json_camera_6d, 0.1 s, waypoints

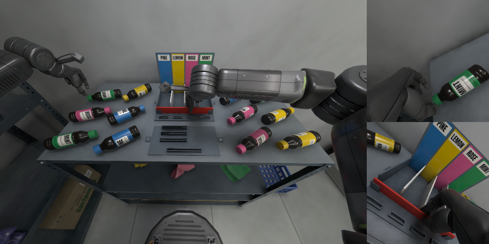R 31 -59 527, -1 62 78, -3 -78 62, 0, tips 15 39 125, 24 54 125, 7 53 126, -10 43 56, -22 42 51. L -456 -150 570, -1 64 76, 28 74 -62, 24, tips 15 -20 124, 15 -74 125, 6 -43 74, -10 -41 66, -21 -39 60. Base. Head 2 40. Camera 1289, 0 -67 -74
{"right": {"position": [0.031, -0.059, 0.527], "rotation": [-0.999, 0.022, -0.026, -0.033, -0.782, 0.622], "gripper": 0.000, "thumb": [0.015, 0.039, 0.125], "index": [0.024, 0.054, 0.125], "middle": [0.007, 0.053, 0.126], "ring": [-0.010, 0.043, 0.056], "little": [-0.022, 0.042, 0.051]}, "left": {"position": [-0.456, -0.150, 0.570], "rotation": [0.959, -0.209, 0.190, 0.282, 0.735, -0.617], "gripper": 0.024, "thumb": [0.015, -0.020, 0.124], "index": [0.015, -0.074, 0.125], "middle": [0.006, -0.043, 0.074], "ring": [-0.010, -0.041, 0.066], "little": [-0.021, -0.039, 0.060]}, "base": [0.000, 0.000, 0.000], "head": [0.027, 0.703]}

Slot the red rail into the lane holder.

{"right": {"position": [0.031, -0.058, 0.528], "rotation": [-0.999, 0.026, -0.020, -0.032, -0.778, 0.628], "gripper": 0.005, "thumb": [0.015, 0.036, 0.125], "index": [0.024, 0.058, 0.125], "middle": [0.007, 0.057, 0.126], "ring": [-0.010, 0.043, 0.056], "little": [-0.021, 0.041, 0.052]}, "left": {"position": [-0.456, -0.150, 0.570], "rotation": [0.959, -0.209, 0.190, 0.282, 0.735, -0.617], "gripper": 0.025, "thumb": [0.015, -0.020, 0.124], "index": [0.015, -0.074, 0.125], "middle": [0.006, -0.044, 0.074], "ring": [-0.010, -0.040, 0.065], "little": [-0.021, -0.039, 0.059]}, "base": [0.000, 0.000, 0.000], "head": [0.026, 0.687]}
